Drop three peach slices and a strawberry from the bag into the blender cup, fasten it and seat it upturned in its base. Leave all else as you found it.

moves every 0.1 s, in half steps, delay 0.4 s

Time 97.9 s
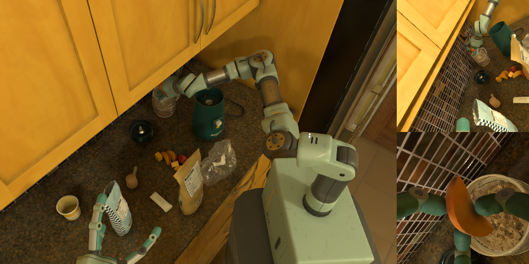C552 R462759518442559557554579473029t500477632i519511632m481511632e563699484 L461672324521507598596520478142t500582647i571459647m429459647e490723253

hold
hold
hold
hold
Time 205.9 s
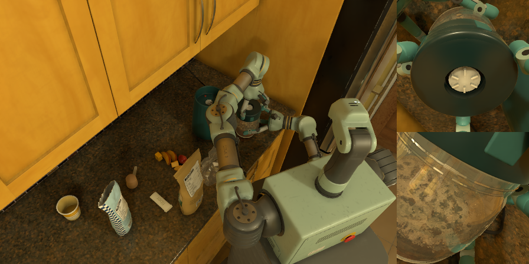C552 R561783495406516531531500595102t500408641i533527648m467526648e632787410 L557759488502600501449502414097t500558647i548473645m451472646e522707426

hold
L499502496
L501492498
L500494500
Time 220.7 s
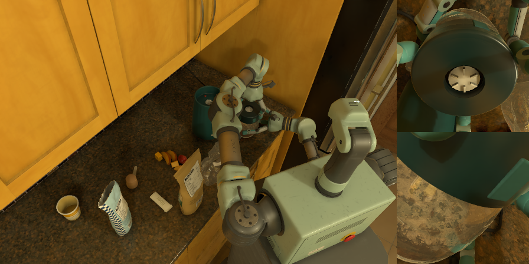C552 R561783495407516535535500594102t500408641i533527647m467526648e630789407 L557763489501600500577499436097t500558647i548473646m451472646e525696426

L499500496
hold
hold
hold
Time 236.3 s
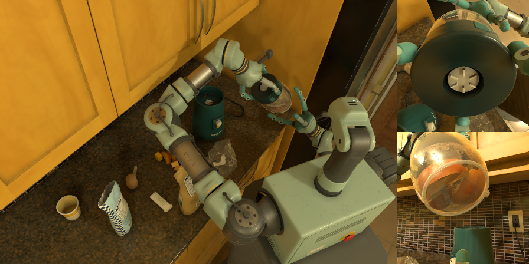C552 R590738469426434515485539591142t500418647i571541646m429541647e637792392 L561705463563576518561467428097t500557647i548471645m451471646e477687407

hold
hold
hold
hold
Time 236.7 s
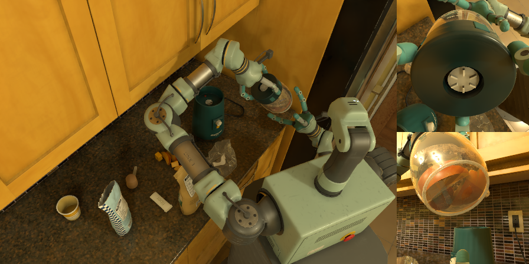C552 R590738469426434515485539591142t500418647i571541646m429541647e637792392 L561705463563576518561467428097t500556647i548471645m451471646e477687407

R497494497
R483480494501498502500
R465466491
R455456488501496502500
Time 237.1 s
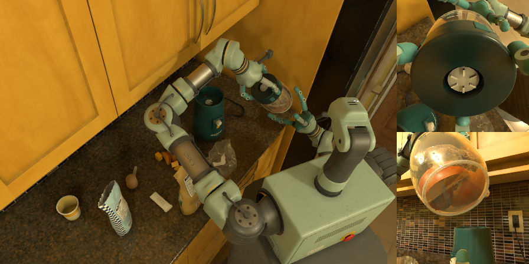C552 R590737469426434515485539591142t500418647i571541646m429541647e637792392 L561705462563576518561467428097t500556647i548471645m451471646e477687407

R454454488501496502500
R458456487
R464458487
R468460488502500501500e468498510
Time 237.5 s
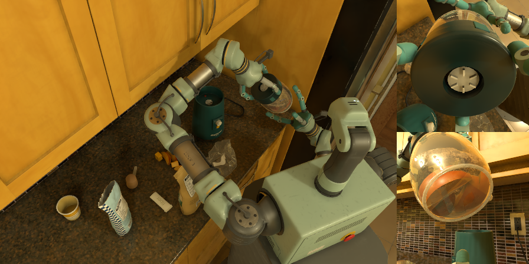C552 R587735469427433514483538591142t500418647i571541646m429541647e636792392 L561705463563576518561467428097t500556647i548471645m451471646e477687407

R471460486
R472460487
R474464487
R482474489
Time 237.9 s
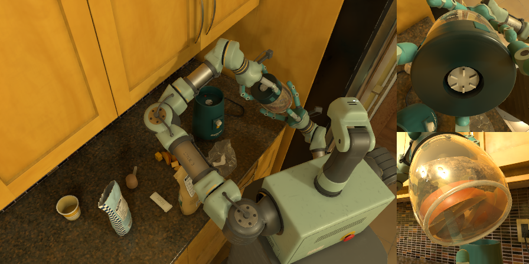C552 R580728468427433513482537591142t500418647i571541646m429541647e631792394 L561705463563576518561467428097t500556647i548471645m451471646e477687407

R489484493
hold
hold
hold
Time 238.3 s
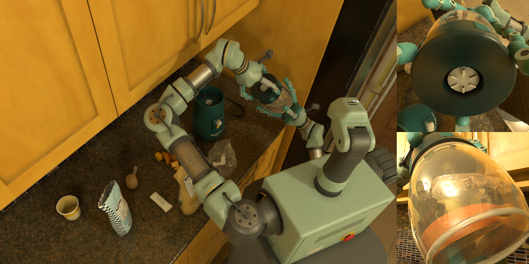C552 R576723466427433513482537591142t500418647i571541646m429541647e627792395 L561705462563576518561467428097t500556647i548471645m451471646e477688407

hold
hold
hold
R503498497
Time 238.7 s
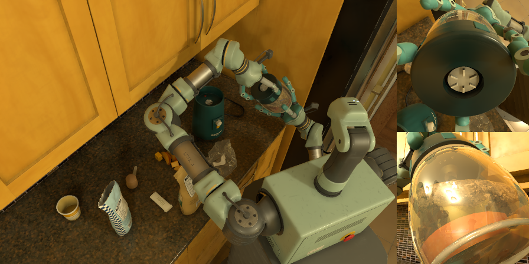C552 R575722466427433513482537591142t500418647i571541646m429541647e626792395 L561705462563576518561467428097t500556647i548471645m451471646e477688407

hold
hold
hold
hold
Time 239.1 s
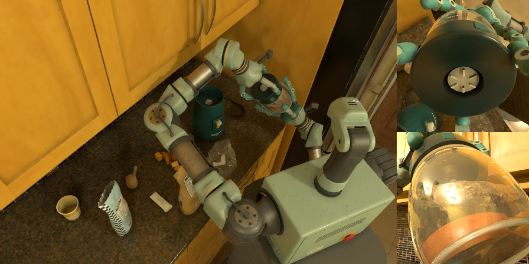C552 R575722466427433513482537591142t500418647i571541646m429541647e626792395 L561705462563576518561467428097t500556647i548471645m451471646e477688407

hold
hold
Rt500505500i495497500m504498500
hold
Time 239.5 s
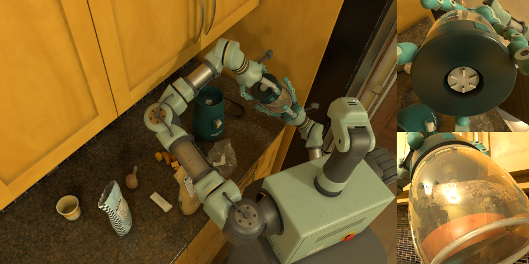C552 R575722466427433513482537591142t500418647i571541646m429541647e627792395 L561705462563576518561467428097t500556647i548471645m451471646e477688407

Rt500504500i496498500m504498500
Rt500503500i496498500m504498500
Rt500503500i496498500
Rt500503500i496498500m503498500
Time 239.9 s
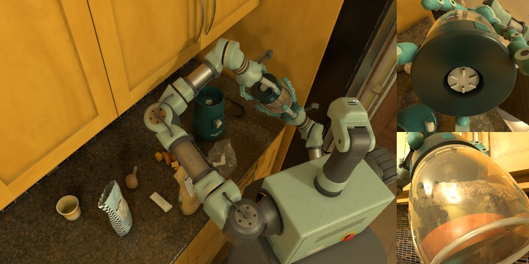C552 R575722466427433513482537591142t500421647i568539647m432539647e627792395 L561705462563576518561467428097t500556647i548471645m451471646e477688407

Rt500503500i496498500m503498500
Rt500503500i496498500m503498500
Rt500503500i496498500m503498500
Rt500503500i496498500m503498500
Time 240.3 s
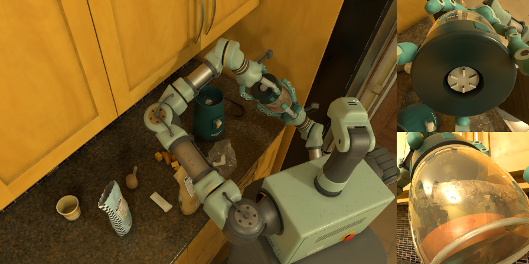C552 R575722466427433513482537591131t500426647i563536647m436537647e627792395 L561705462563576518561467428097t500556647i548471645m451471646e477688407

Rt500503500i496497500m503498500
Rt500503500i496497500m503499500
Rt500503500i496497500m503498500
Rt500503499i499500500m503498499
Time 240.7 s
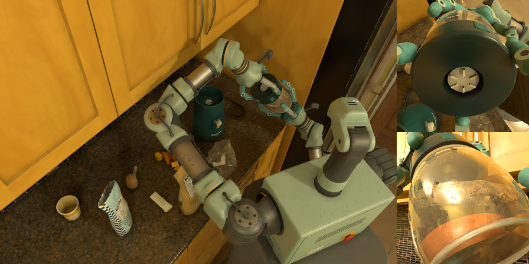C552 R575722466427433513482537591122t500430647i558534647m440534647e627792395 L561705462563576518561467428097t500556647i548471645m451471646e477688407

Rt500503499i501500500m503498499
Rt500503500i501500500m504498500
Rt500504500m505498500 L501494496503500497500
Rt500504500m505497500
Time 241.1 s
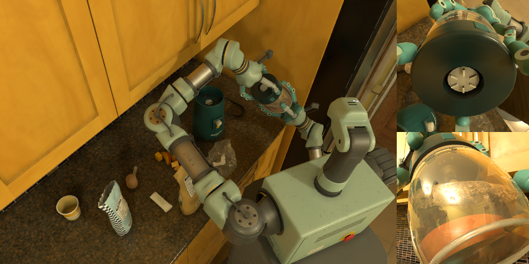C552 R575722466427433513482537591113t500434647i555531646m444532647e627792395 L561705462563576518561467428097t500557647i548471645m451471646e477688407

Rt500500501i498499500m501499500 L499494496
Rt500511501i482490501m515490500
Rt500524499i467482497m530482496
Rt500531496i460478493m539478492
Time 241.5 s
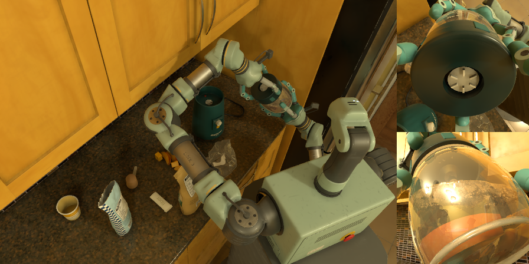C552 R575722466427433513482537591109t500438646i556532646m448531646e627792395 L561704462563575518561467428097t500556647i548471645m451471646e477687407

Ri461478493 Li464522490
Rt500530497
Ri461477493
hold
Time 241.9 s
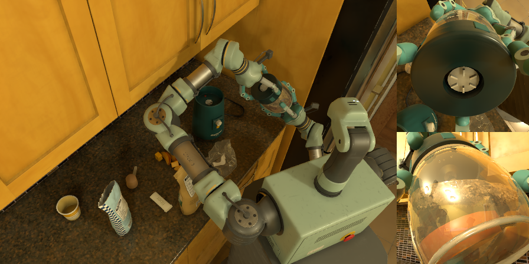C552 R575722466427433512482537591105t500439647i554531647m449529647e627792395 L561704462563575519560467428097t500557647i548471645m451471646e477688407

hold
hold
hold
hold
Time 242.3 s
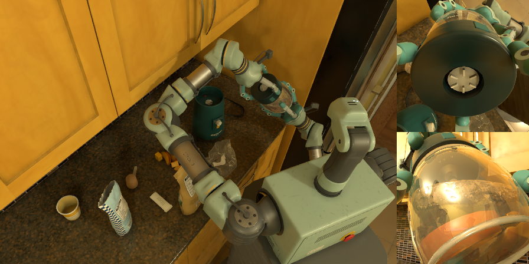C552 R575722466427432512481537591104t500439647i554530647m450529647e627792395 L561704462563575518560467428097t500557647i548472645m451471646e477688407

hold
hold
hold
hold
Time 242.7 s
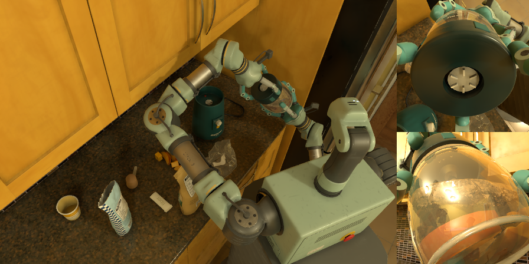C552 R575722466427432512481537591104t500439647i554530647m450529647e627792395 L561704462563575518560467427097t500557647i548472645m451471646e477688407

hold
hold
hold
hold
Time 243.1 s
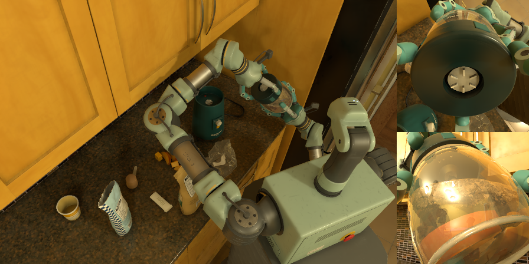C552 R575722466427432512481537591104t500439647i554530647m450529647e627792395 L561704462563575518560467427097t500557647i548472645m451471646e477688407

hold
hold
hold
hold
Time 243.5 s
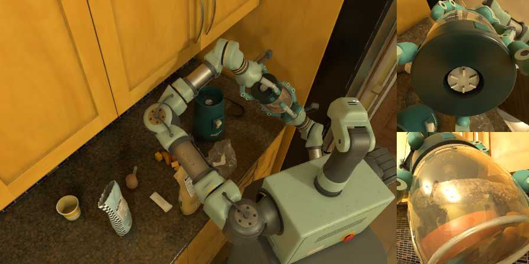C552 R575722466427432512481537591104t500439647i554530647m450529647e627792395 L561704462563575518560467427097t500557647i548472645m451471646e477688407

hold
hold
hold
L501498496500500500500t500482499i477514497m524514497
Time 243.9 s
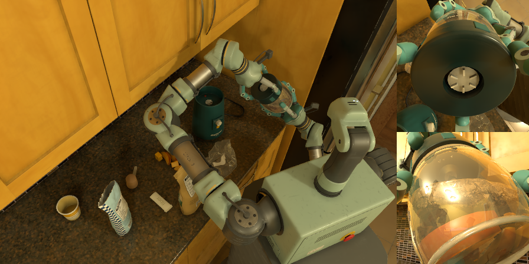C552 R575722466427432512481537591104t500439647i554530647m450529647e627792395 L561704462563575518560467427097t500557647i548472645m451471646e477688407

L501496496t500497500i496502500m504503500
Lt500501500i501500500m499499500
L501496496t500502500i502499500m499499500
Lt500503500i503499500m498499500
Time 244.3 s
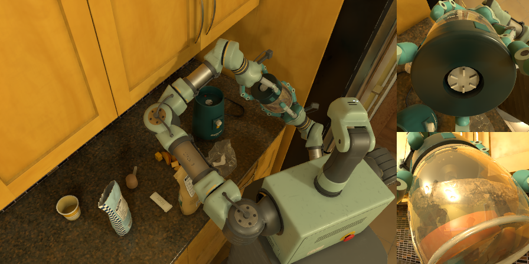C552 R575722466427432512481537591104t500439647i554530647m450529647e627792395 L561704462563575518560467427097t500557647i548472645m451471646e477688407

R499494496 Lt500506500i506497500m496498500
Lt500512500i512494501m489494501
Ri463476493 Li510495501m489495500
Lm495498500
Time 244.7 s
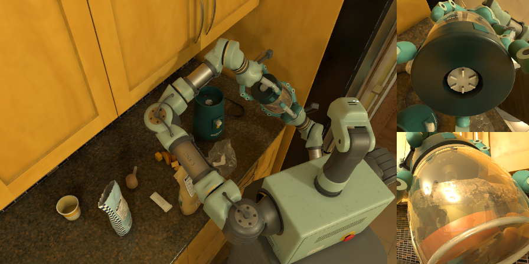C552 R575722466427433513482537591104t500439647i553531647m449529647e627792395 L561704463563575518560467427103t500559647i550470645m447469646e477688407

Li501500500m501501499
Lm502501500
hold
hold
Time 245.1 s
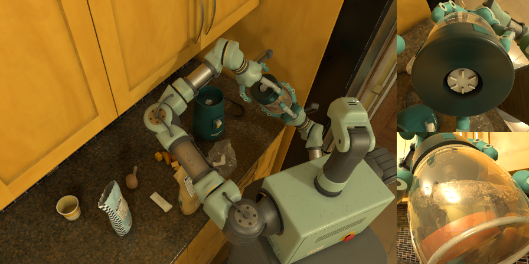C552 R575722466427433513482537591104t500439647i553531647m449529646e627792395 L561704462563575518560467427127t500570647i561464646m437463647e477688407

hold
L501496496
hold
L495490495
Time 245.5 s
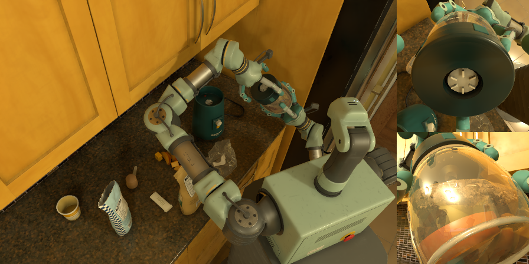C552 R575722466427433513482537591104t500439647i553531647m449529646e627792395 L561704462563575518560467428126t500571647i562464646m439464647e477688407

L484476490
L471462486
L463454484
L465456485
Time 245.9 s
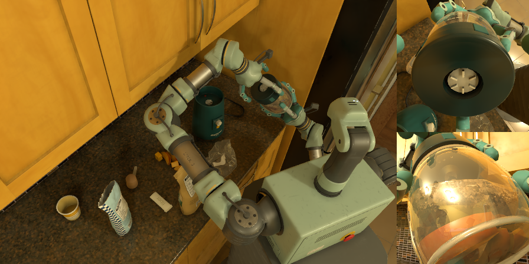C552 R575722466427433513482537591104t500439647i553531647m449529646e627792395 L561704463563575518560467428126t500571647i562464646m439464647e477688407

L476470490
hold
L497492495
L501496496
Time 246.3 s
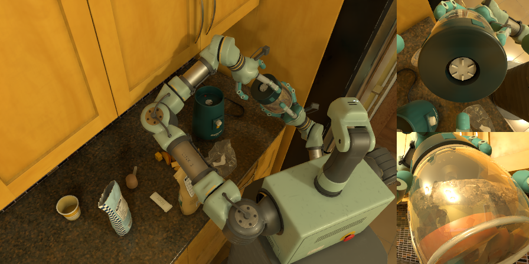C552 R575722466427433513482537591104t500439647i553531647m449529646e627792395 L557699461563575518560467427126t500571647i562464646m439464647e476685405

hold
hold
hold
hold
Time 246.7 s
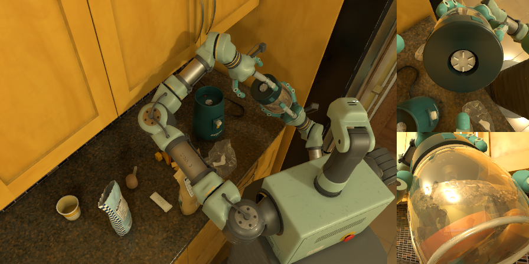C552 R575722466427433513482537591104t500439647i553531647m449529646e627792395 L554697461563575518560467428126t500571647i562464646m439464647e474683404

L503498497
hold
hold
hold
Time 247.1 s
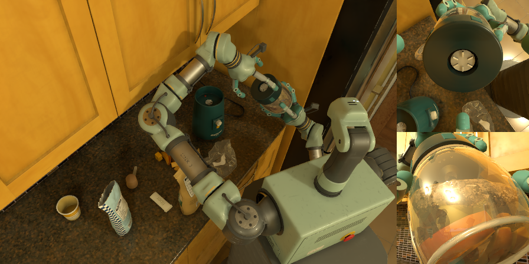C552 R575722466427433513482537591104t500439647i553531647m449529646e627792395 L555697460563575518560467428126t500571647i562464646m439464647e474683403

Ri463475493
hold
hold
hold
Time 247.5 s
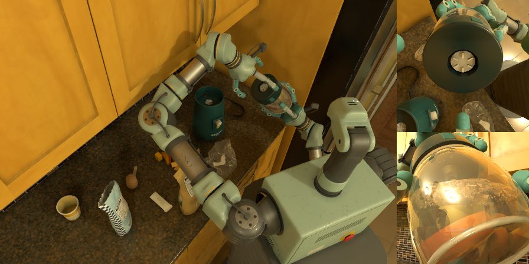C552 R575722466427433513482537591104t500439647i553531647m449529646e627792395 L555697461563575518560467428126t500571647i562464646m439464647e474683404

hold
hold
hold
hold
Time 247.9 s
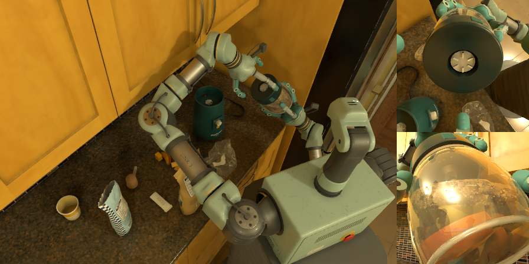C552 R575722466427433513482537591104t500439647i553530647m449529647e627792395 L555697461563575518560467428126t500571647i562464646m439464647e474683404

hold
hold
hold
hold
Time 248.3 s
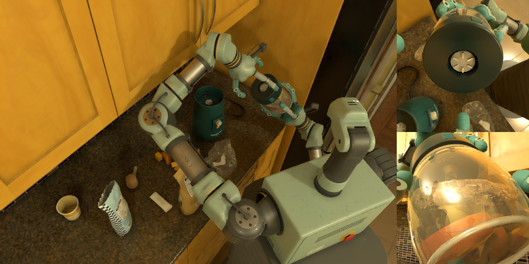C552 R575722466427433513482537591104t500439647i553530647m449529647e627792395 L555697461563575518560467428126t500571647i562464646m439464647e474683404

hold
hold
hold
hold
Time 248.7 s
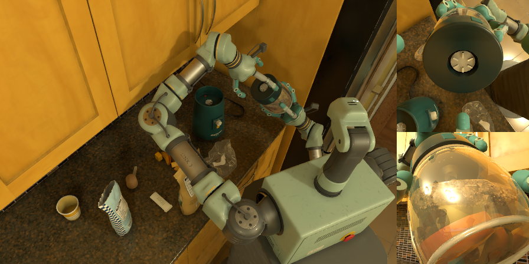C552 R575722466427433513482537591104t500439647i553530647m449529647e627792395 L555697461563575518560467428126t500571647i562464646m439464647e474683404

hold
hold
hold
hold
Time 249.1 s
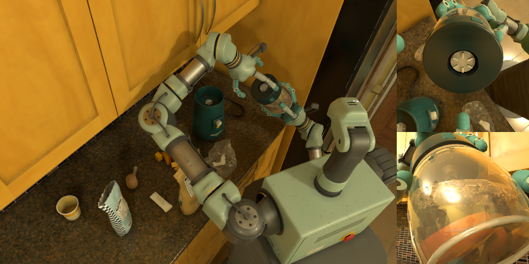C552 R575722466427433513482537591104t500439647i553530647m449529647e627792395 L555697461563575518560467428126t500571647i562464646m439464647e474683404

hold
R493492502506500491500 L496496493502502501500
R486488507513500483500 L491496487506502502500
R478484513522500471500 L486496484507504504500
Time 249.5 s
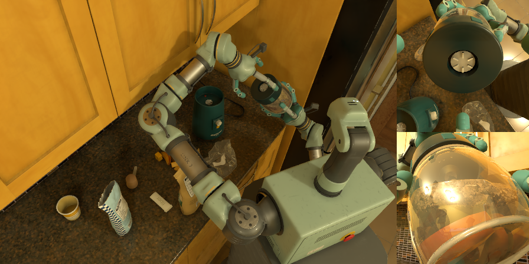C552 R575722466427433513482537591104t500439647i553530647m449529647e627792395 L555697461563575518560467428126t500571647i562464646m439464647e474683404

R473482516528500464500t500533496i458477491m540477490 L482498481507504504500
R469482517531500459500e541468595 L479496478509506504500
R467482516534500457500 L477496476510506503500
R465478516534500455500 L474496473512508503500
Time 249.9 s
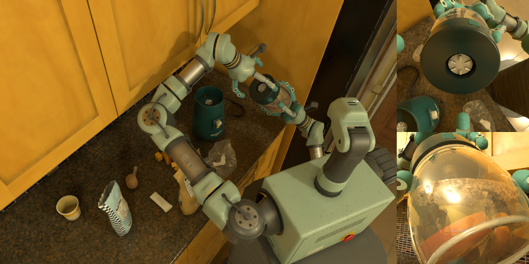C552 R574722467424436510484535592104t500439647i553530647m449529647e628791397 L554697460563575519560468427126t500571647i562464646m439464647e474683403

R464476513534498455500 L471496470514508504500
R465476509536498458500 L469496469513510505500
R467476508536496458500e525438595 L467496467513508505500
R466478506538496458500 L467496467513510505500
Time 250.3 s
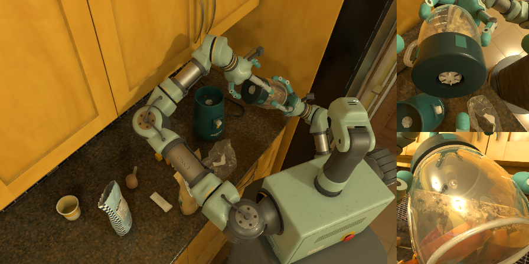C552 R568720469411454501490522597104t500439647i552531647m448528646e636787410 L551696457562575521558473423126t500571647i562464646m439464647e471683400

R466476504537494460500t500534495m542478490 L467496467515510504500
R465476499537492460500 L465496466515510504500
R466476497537490460500 L465496466515508504500
R466474495537490460500 L465496466513508505500
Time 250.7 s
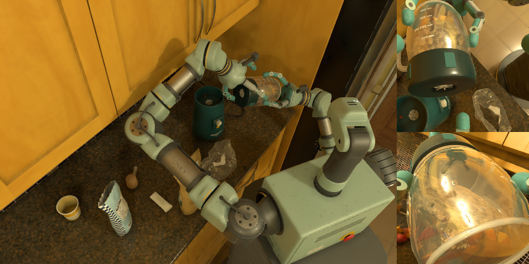C552 R563718471403478493492505600104t500439647i551531647m448528646e642779426 L545696453562575523555480419126t500571647i562464646m439464647e466684396

R466474495539490461500e490408578 L467496467515510506500
R468474498539490461500e483406574 L467498467515510506500
R469476500539488461500 L467498469515510506500
R470478505539488461500 L467500469517510506500
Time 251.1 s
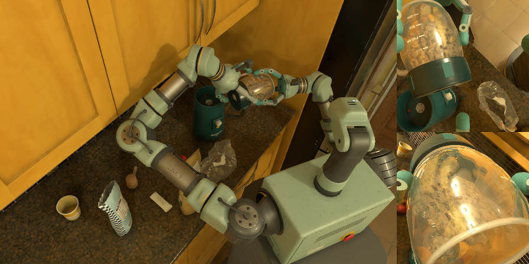C552 R557716472401504486486487598104t500439647i551531647m448528646e645766440 L540696449561574527551488415126t500571647i562464646m439464647e461685390

R471476507539486463500 L467502469517510506500
R472478511539486463500 L469504469519510507500
R473480516537486462500 L469506469519510505500
R474482520537486460500e453400537 L470508472519510505500
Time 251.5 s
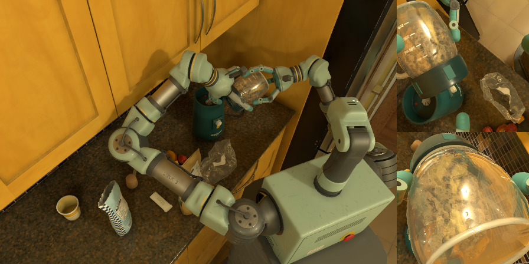C552 R552714472405526484477473593104t500439647i551531647m448528646e644751452 L535696445560574529547496412126t500571647i562464646m439464647e456686384

R477484525539486461500 L472510472519510507500
R478482527539486461500 L474512475519510507500
R478482527539486463500 L477512476519510507500
R474482530539486463500 L479512476519508507500
